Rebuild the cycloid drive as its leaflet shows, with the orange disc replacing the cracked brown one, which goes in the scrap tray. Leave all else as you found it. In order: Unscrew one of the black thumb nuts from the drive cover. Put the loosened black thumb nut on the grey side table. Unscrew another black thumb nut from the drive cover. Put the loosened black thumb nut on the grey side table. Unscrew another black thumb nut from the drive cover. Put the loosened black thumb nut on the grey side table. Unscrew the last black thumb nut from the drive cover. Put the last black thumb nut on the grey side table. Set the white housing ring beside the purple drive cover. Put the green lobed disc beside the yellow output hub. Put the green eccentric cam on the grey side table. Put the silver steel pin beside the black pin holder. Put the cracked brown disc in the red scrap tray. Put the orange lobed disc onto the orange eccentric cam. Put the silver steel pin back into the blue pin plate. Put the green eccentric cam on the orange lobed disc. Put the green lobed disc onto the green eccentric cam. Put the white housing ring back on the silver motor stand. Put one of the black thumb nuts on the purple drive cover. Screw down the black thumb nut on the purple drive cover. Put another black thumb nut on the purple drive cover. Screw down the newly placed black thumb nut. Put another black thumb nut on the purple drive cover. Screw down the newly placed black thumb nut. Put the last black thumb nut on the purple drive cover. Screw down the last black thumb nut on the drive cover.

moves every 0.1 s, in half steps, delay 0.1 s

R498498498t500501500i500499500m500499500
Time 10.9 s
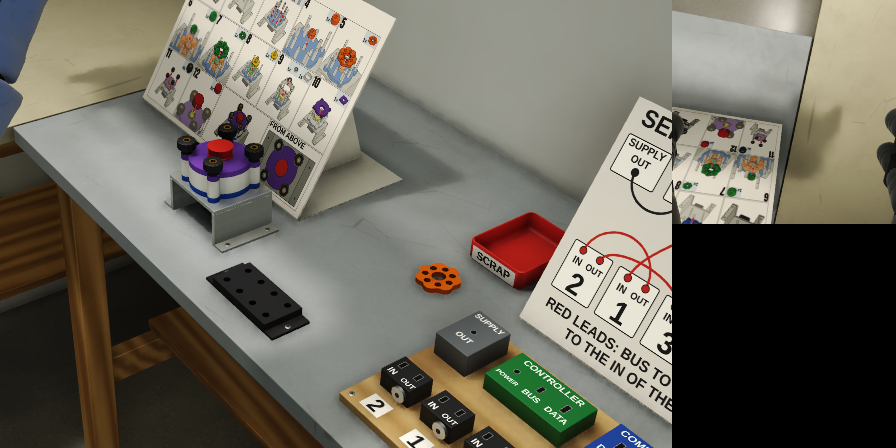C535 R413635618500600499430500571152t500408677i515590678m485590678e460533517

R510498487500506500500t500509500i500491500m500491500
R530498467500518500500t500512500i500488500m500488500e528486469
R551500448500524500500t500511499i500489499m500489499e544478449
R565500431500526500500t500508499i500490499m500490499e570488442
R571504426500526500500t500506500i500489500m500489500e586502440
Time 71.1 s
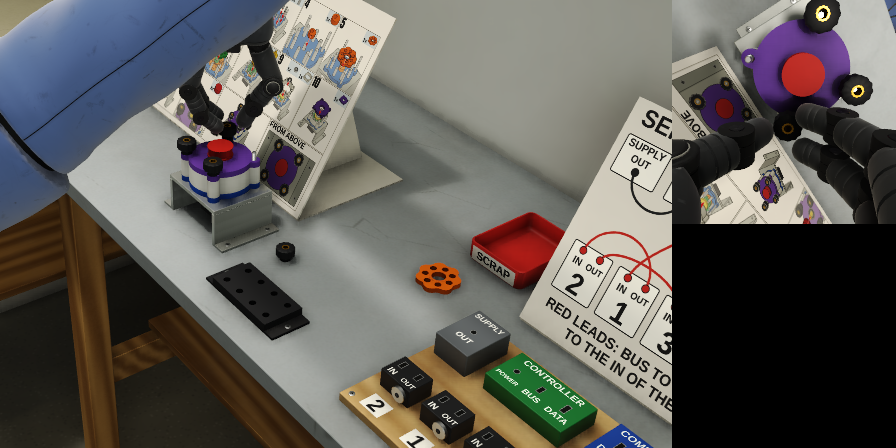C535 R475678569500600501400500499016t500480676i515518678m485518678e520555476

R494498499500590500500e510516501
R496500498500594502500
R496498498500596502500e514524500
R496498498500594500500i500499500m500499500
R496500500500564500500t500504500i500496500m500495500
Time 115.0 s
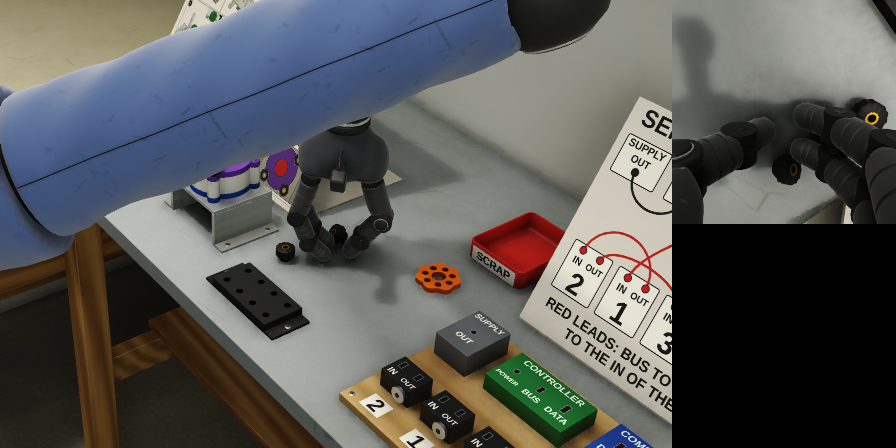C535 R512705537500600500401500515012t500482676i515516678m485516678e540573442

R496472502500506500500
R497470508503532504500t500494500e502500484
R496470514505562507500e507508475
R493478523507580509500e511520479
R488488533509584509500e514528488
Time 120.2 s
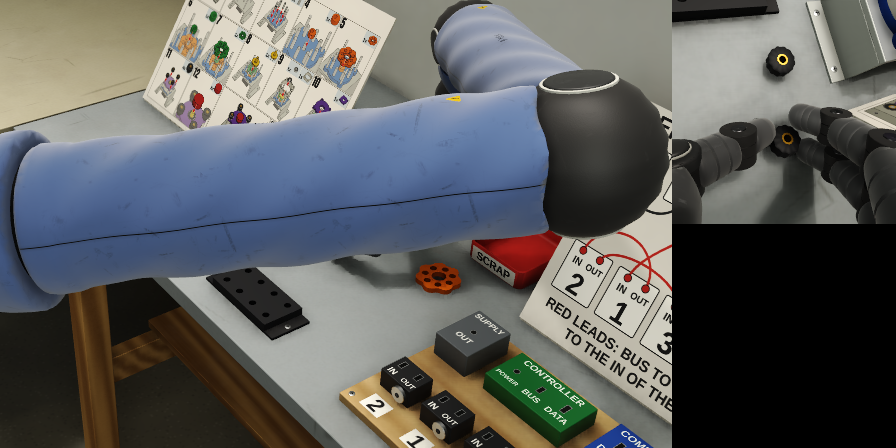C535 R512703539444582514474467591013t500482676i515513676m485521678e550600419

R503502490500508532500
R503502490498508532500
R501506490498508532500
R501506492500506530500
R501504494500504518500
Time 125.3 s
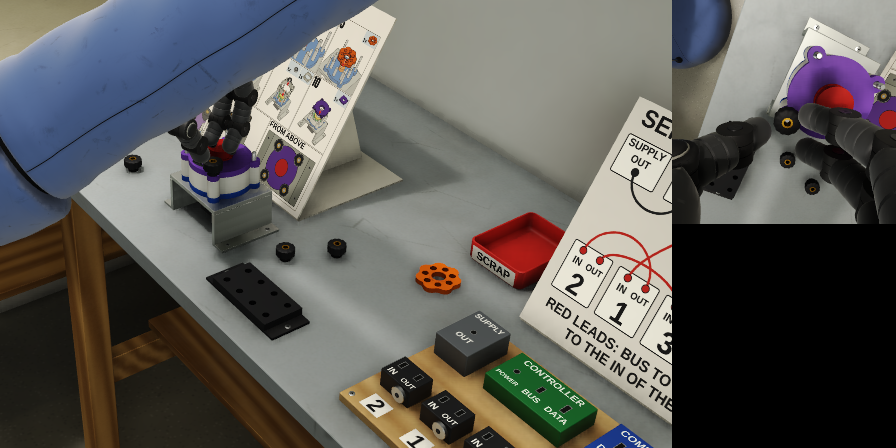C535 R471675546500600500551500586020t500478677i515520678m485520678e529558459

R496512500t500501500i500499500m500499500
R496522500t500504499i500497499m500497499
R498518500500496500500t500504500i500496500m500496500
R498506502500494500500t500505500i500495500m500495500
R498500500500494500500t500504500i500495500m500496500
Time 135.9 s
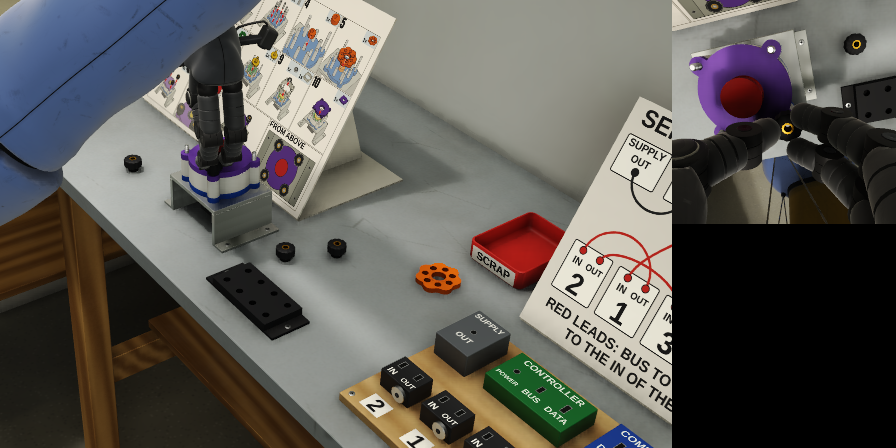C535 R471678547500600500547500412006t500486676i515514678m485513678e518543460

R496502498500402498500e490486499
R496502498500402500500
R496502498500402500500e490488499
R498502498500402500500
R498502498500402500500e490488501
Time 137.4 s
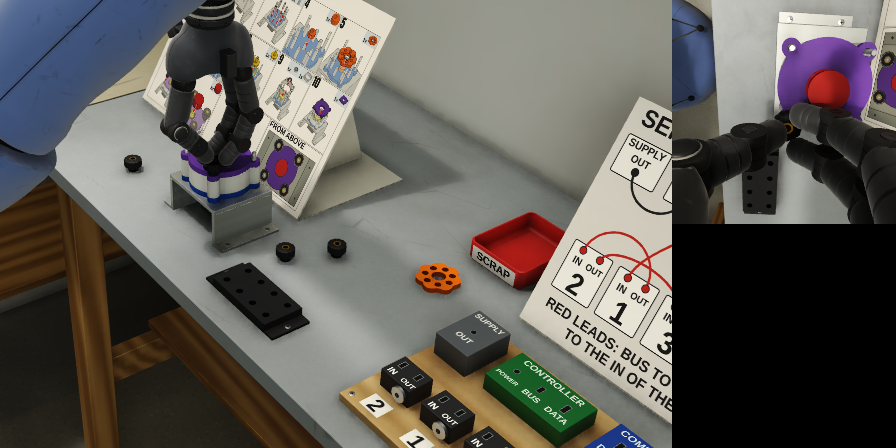C535 R471678546500600500579500561000t500491674i515513678m485513677e511534460

R496496502500574500500t500489503i500505500m500506501e512514501
R496498502500590500500t500491503
R496498503500594500500t500497500m500502500e516518502
R498498504500594500500
R498498504500594500500e516518502
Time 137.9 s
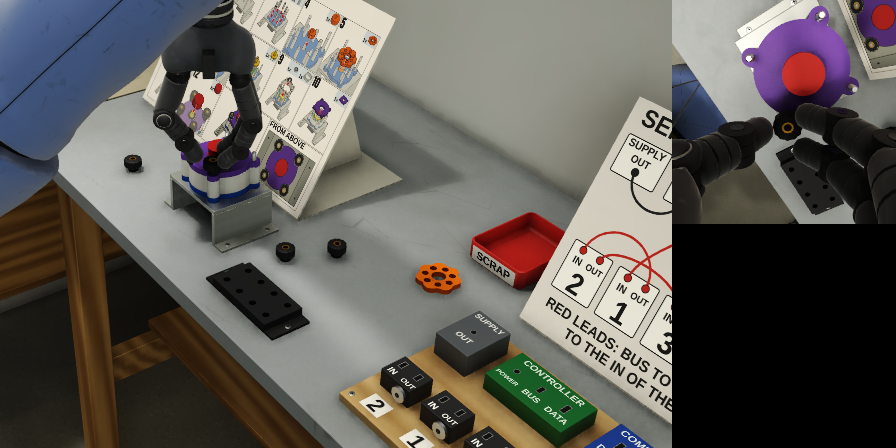C535 R470678546500600500600500501016t500479677i515518678m485519678e513537460

R498498502500594500500
R498498502500594500500e516518500
R500498502500594500500
R500498502500594500500e514518500
R500500500500594500500
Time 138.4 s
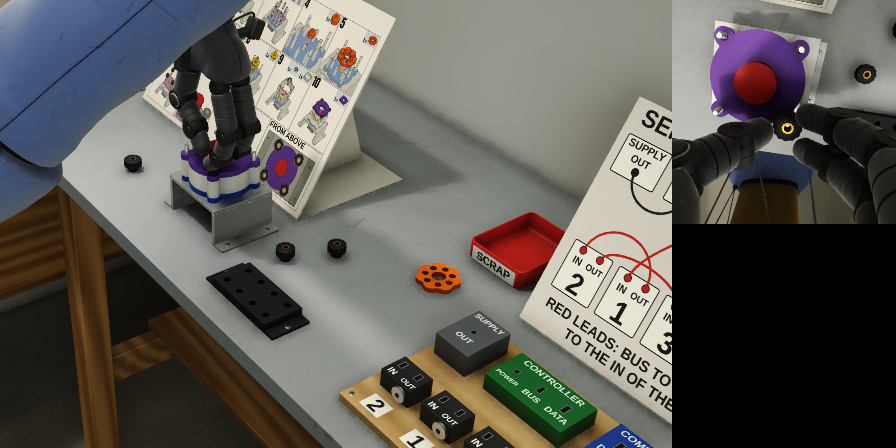C535 R471678547500600500563500423016t500480676i515518678m485518678e517542460

R500498500500594500500e514518498
R500498500500594500500
R498498500500594500500e514518500
R500498500500594500500
R500498500500594500500e514518498
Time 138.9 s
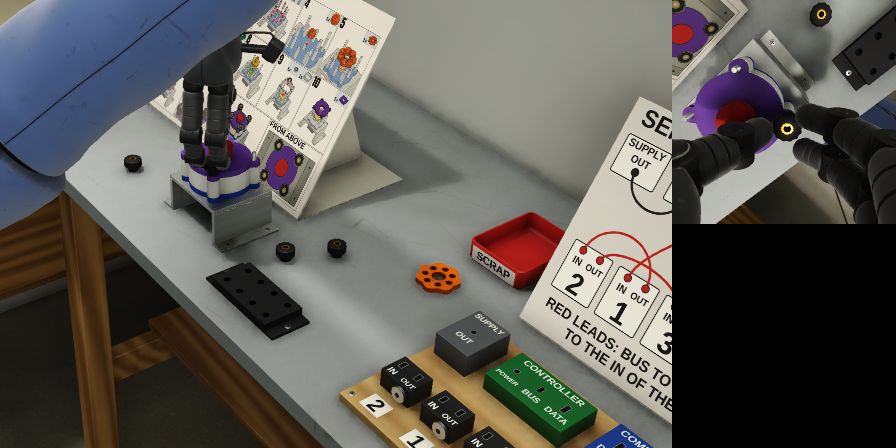C535 R471678547500600500479500402016t500480676i515518678m485518678e521546460

R498498498500594500500
R498498498500594500500e512516497
R498498498500594500500
R498498498500594500500e512518497
R498498498500594502500
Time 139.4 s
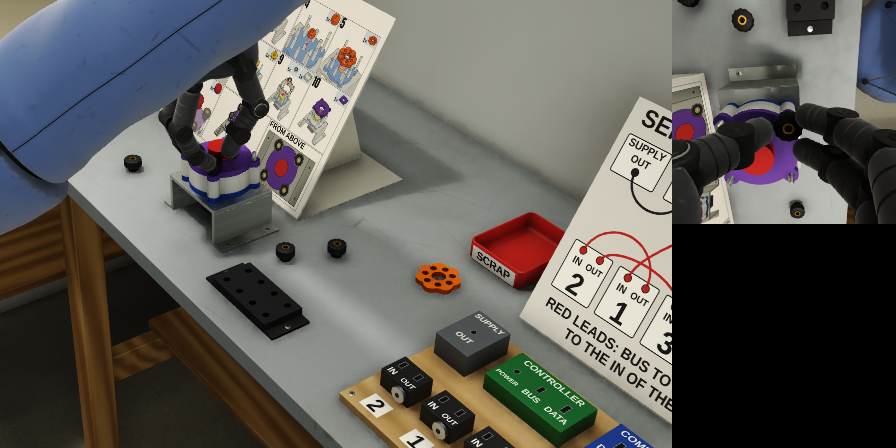C535 R472678547500600500410500455016t500480676i515518678m485518678e524550459

R496498498500594502500e510516497
R496498498500594500500
R496498498498594500500
R496498498498594500500e512516499
R496498500500592500500
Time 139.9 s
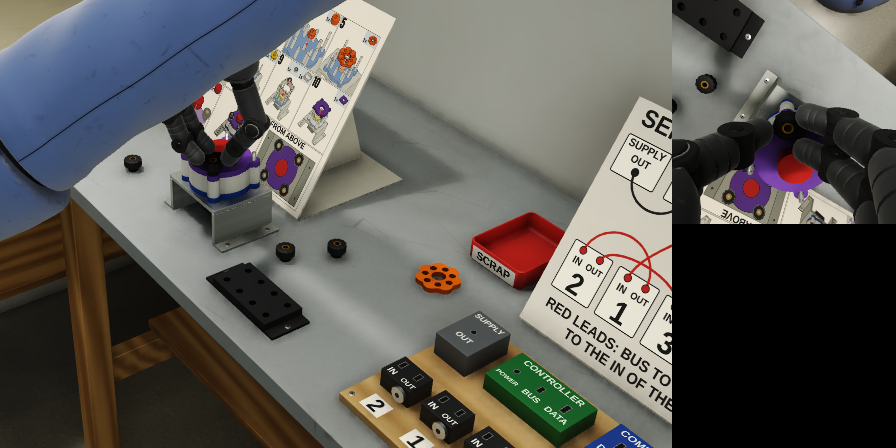C535 R472678546500600500409500542016t500480676i515518678m485518678e527554459

R494498497500592500500e510514497
R494500497500594500500
R494498499500594500500e508514499
R494498501500594500500
R496496500500594500500e510514499
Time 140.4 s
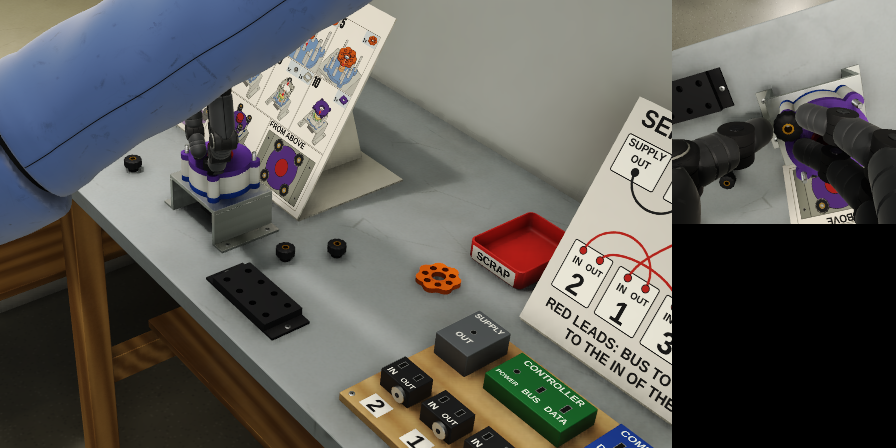C535 R471678546500600500476500597016t500480676i515518678m485518678e528557459

R496498500500594500500i500499500m500499500
R496500502500564500500t500504500i500496500m500495500
R496502502500522500500
R496502500500498500500i500496500m500496500
R496500498500492500500t500500499i500500499m500499500e501500494
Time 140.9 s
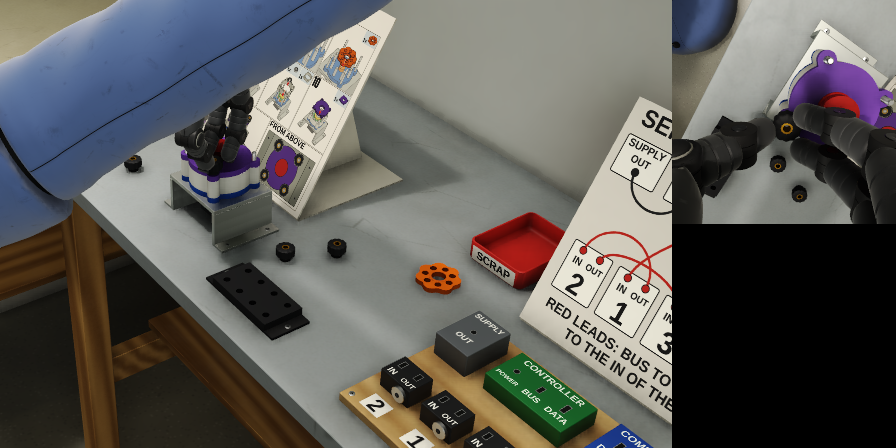C535 R471678546500600500539500592011t500482676i515516678m485515678e530560461

R498500498500466500500t500503499i500498499m500497499e499496494
R498500500500432500500t500503499
R500498500500412500500i500496499e497494496
R500500500500406500500i500496499
R498500500500406498500e497490496
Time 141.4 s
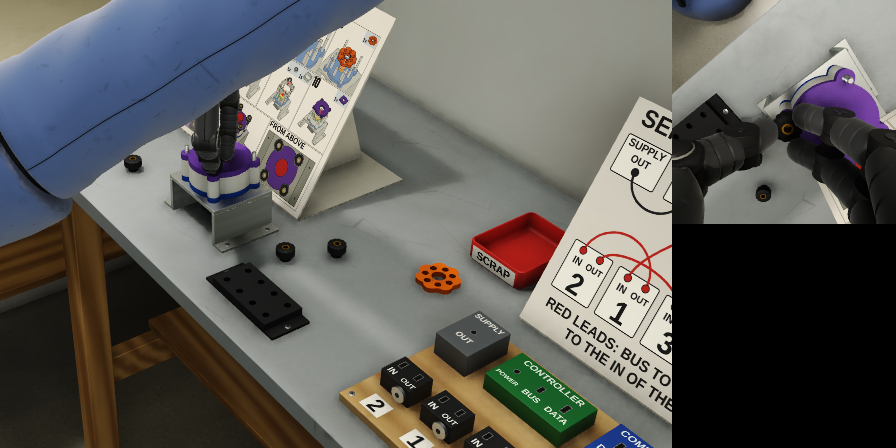C535 R471678546500600500495500600008t500484676i515516678m485514678e529558460

R500500500500408498500t500503499m500498499
R498500500500408500500e494490497
R498500502500406500500
R500500502500406498500
R498500502500408498500e494490501
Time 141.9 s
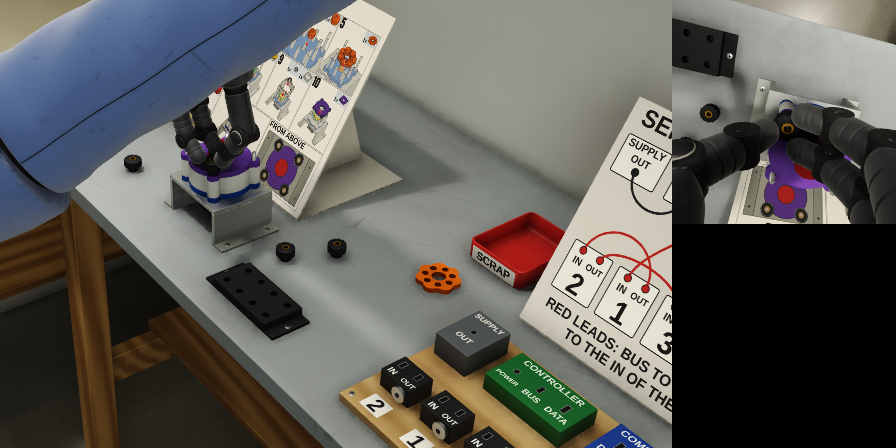C535 R472678546500600500419499559007t500485675i515515677m485513677e527555459

R498500502500408500500
R498500502498406500500e492490501
R498500502500406498500
R498500502500406498500e492488501
R498500502500404498500
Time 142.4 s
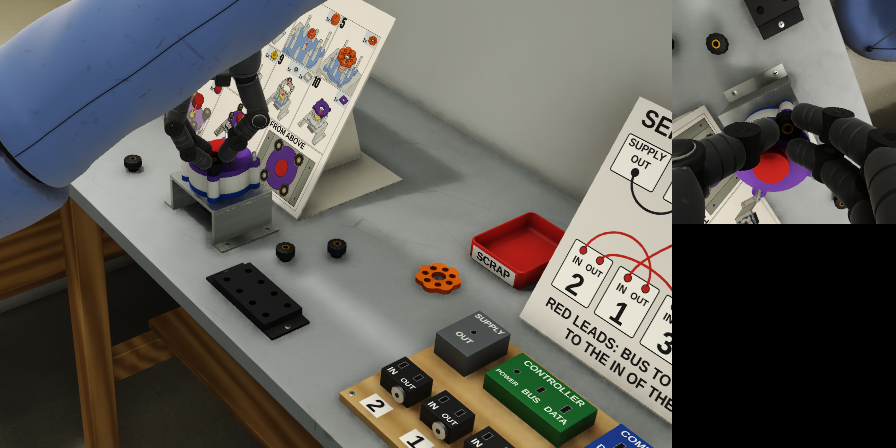C535 R472678547500600500403500475007t500485675i515515677m485513677e525552459

R496500502500404498500e492488503
R496500502500404500500t500503499i500496499m500497499
R496500502500402500500i500497499e490488501
R496500502500402498500t500502500m500498500
R496500502500404498500t500502499e490486501
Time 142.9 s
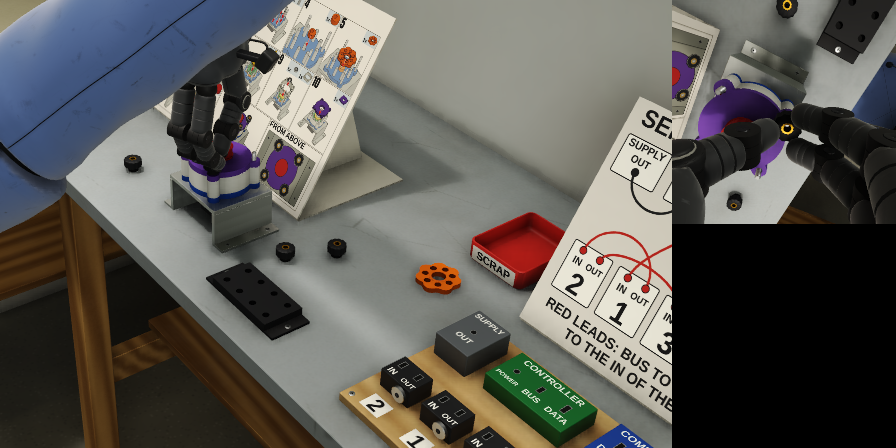C535 R471678547499600500461500408006t500485675i515515677m485513677e521547460

R496500500500404500500
R496500500500404500500e492488499
R496500500502404500500
R496500500502402498500e490486499
R496500500500402498500t500502500
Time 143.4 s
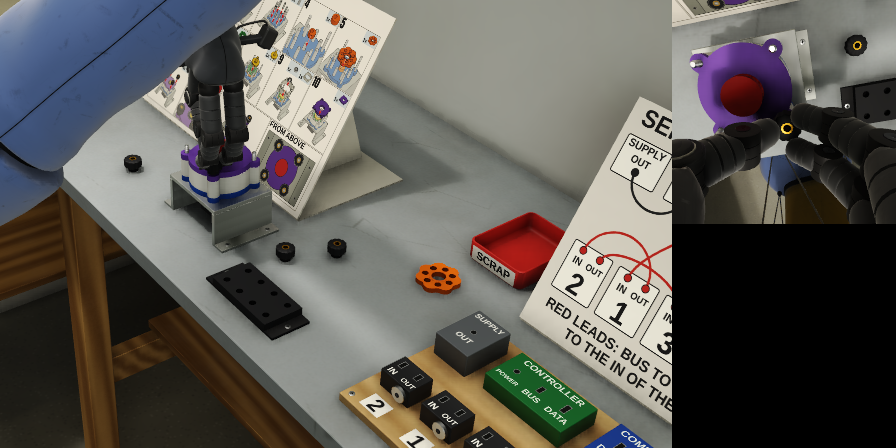C535 R471678547499600500549500413006t500485675i515515677m485513677e518543460

R496500500500404498500m500498499e488486501
R496500500500404500500t500503499i500496499m500497499
R496500500500404500500t500502499i500497499m500498499e490488499
R496500500500402500500t500503499
R496500498500402500500i500496499m500497499e490488497
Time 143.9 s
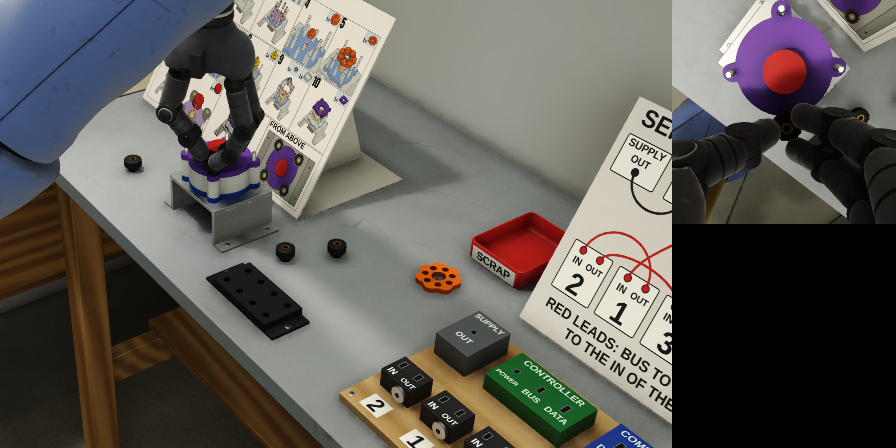C535 R471678546500600500599500486005t500486675i515514677m485512677e514538460

R498500498500404500500t500504499i500495499m500496499
R498500498500410500500t500505498m500495498e492490499
R496500500500444500500i500494498
R496502500500480500500t500506498m500495498
Ri500493497m500494497
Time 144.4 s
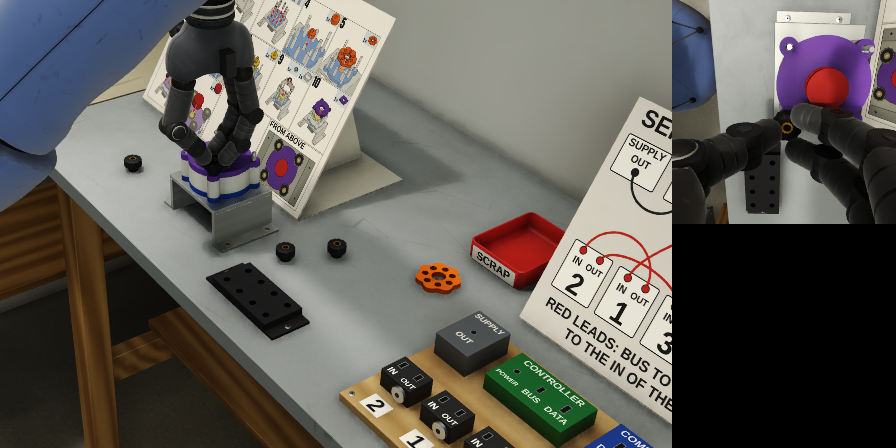C535 R471678546500600500579500561003t500487674i515514678m485512677e511535460

Rt500506498i500492497
Rm500493497
R496498502500504500500t500501499i500495498m500496498
R494496501500514500500t500494502i500500499m500502500
R494496501500546500500t500490503i500504501m500506501
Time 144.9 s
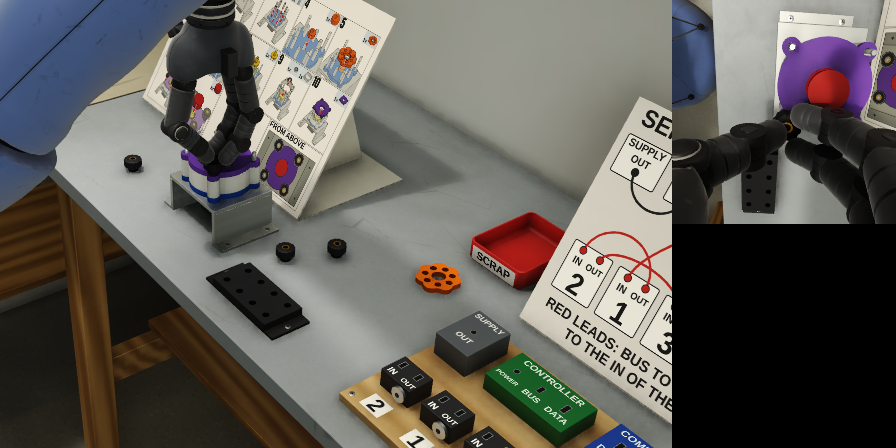C535 R471678546500600500579500562000t500490673i515514677m485512677e511535460

R494496501500578500500t500489504i500505501m500507501e512514499
R496498503500594500500
R498498504500596500500t500498500m500502500e516518500
R498498504500596500500
R498498502500596500500e516518500
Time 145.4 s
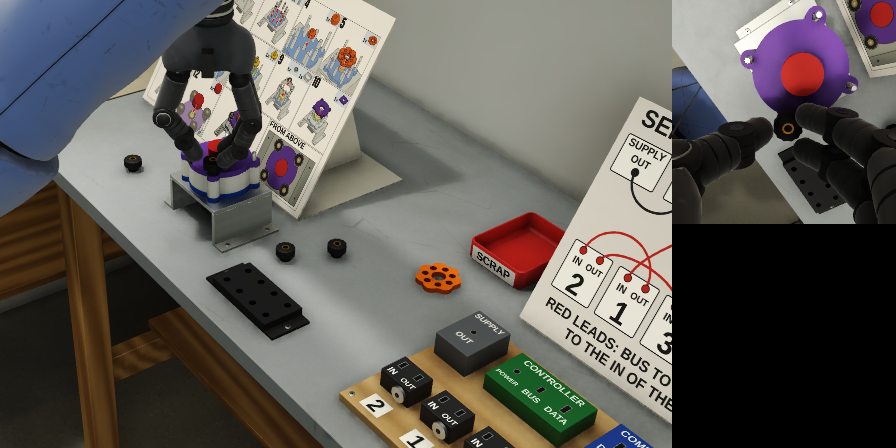C535 R470678547500600500600500498016t500480677i515518678m485519678e514538460

R498498502500596500500
R498498502500594500500e516518498
R500498502500594500500
R500498502500596500500e514518500
R500498500500596500500
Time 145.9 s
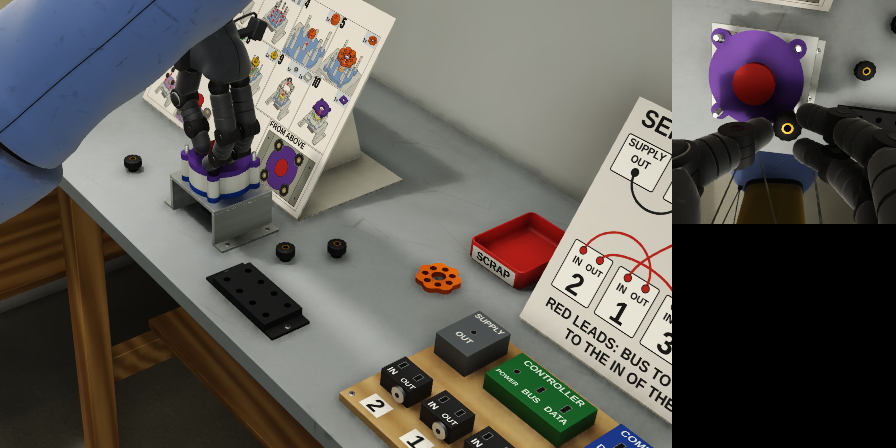C535 R471677547500600500560500420016t500480676i515519678m485518678e517542460

R500498500500594500500
R500498500500594500500e514518500
R500498500500596500500
R498496500500596500500e512516499
R498498500500596500500
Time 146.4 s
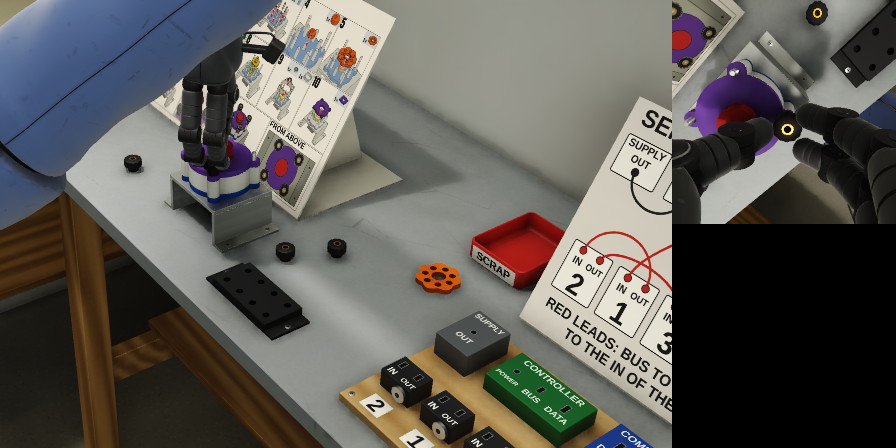C535 R472677547500600500474500403016t500480676i515519678m485518678e521546459

R498498498498594500500e512518499
R498500498498594500500
R498498498500596500500e512516497
R500498498500596500500
R498498498500596500500e513516495
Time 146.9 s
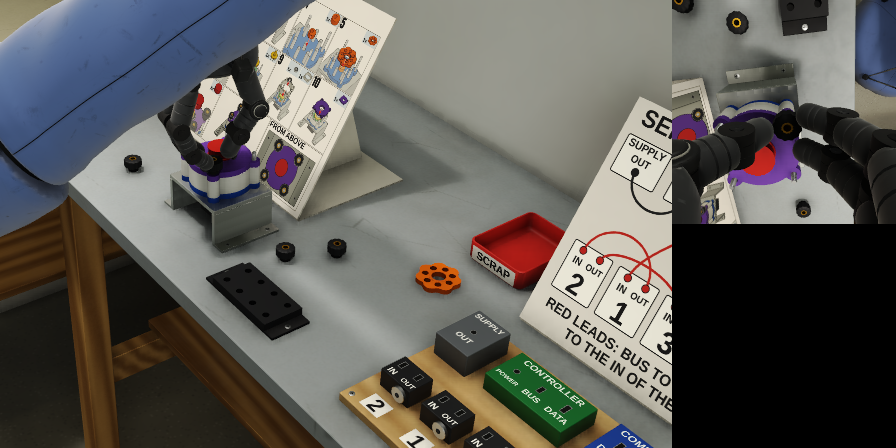C535 R472678547500600500408500461016t500480676i515519678m485518678e524550459

R496498498500594500500
R496496498500594500500e510516497
R496498498500596500500
R494498497500596500500e510516499
R494498497500594502500
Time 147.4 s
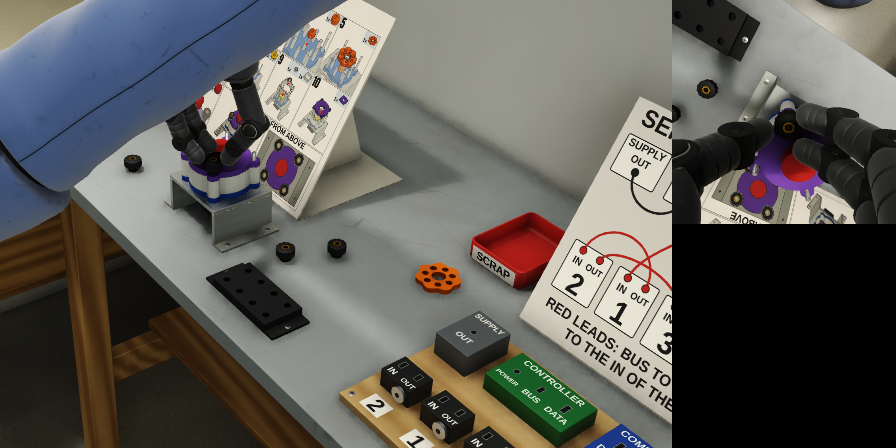C535 R472677546500600500413500549016t500480676i515519678m485518678e527554459

R496498498500594502500e510516499
R496500500500596500500
R494498501500584500500t500504500i500495500m500496500e506512503
R496500500500544500500
R498502500500508500500i500495500m500496500
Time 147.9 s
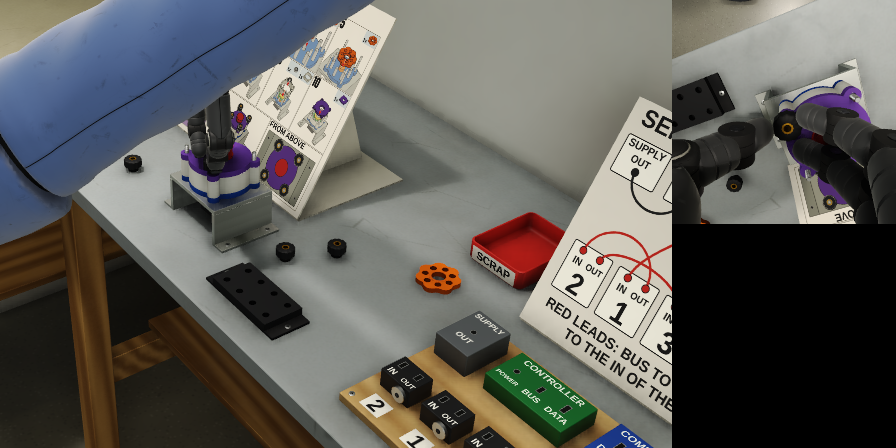C535 R471678546500600500481500598014t500481676i515518678m485518678e528557459

R498502500500494500500t500501500i500498499m500499500
R498500500500482500500t500504499i500496498m500497499
R498500500500448500500
R500500500500416498500i500496499m500497499e496494498
R500500500500404498500
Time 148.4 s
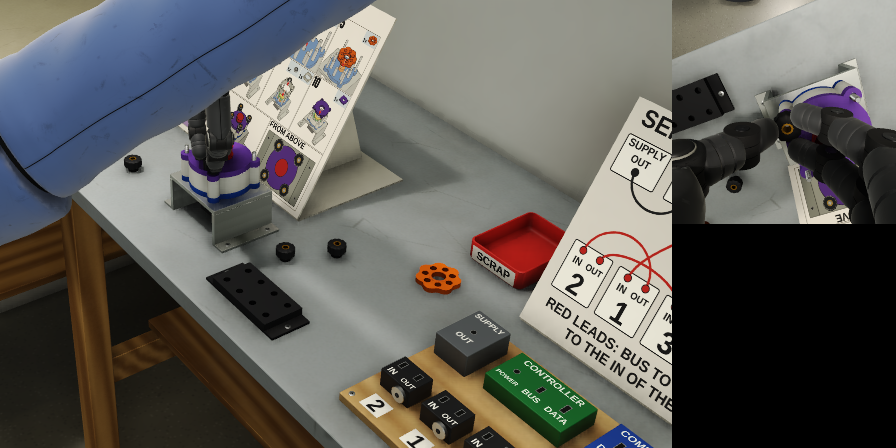C535 R471678546500600500468500595007t500484676i515514677m485514678e529558459

R500500502500402498500e494490499
R500500502500402500500t500503499
R500500502498402500500i500496499e494490501
R498502502500402498500
R498502502500402498500m500497499e492488501
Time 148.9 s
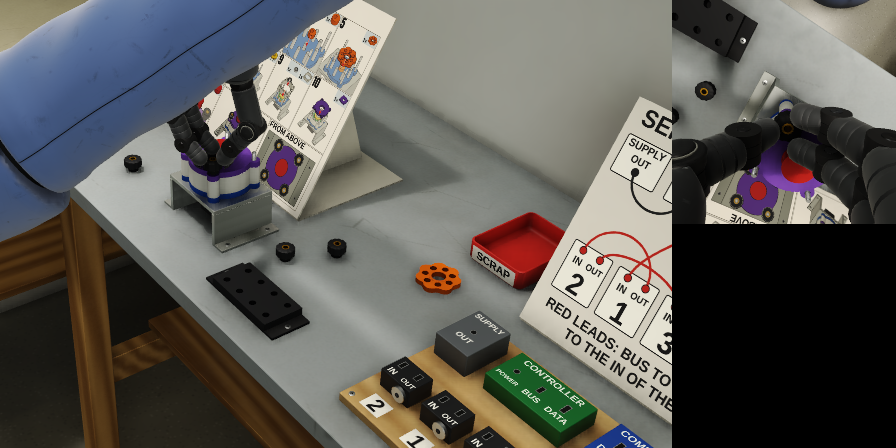C535 R472678546499600500406499533006t500485676i515514678m485514677e526554459

R498500502500404498500
R498502502500404498500e492488503
R498502502500402500500t500503499
R496502502500402500500e492490501
R496502502500402498500
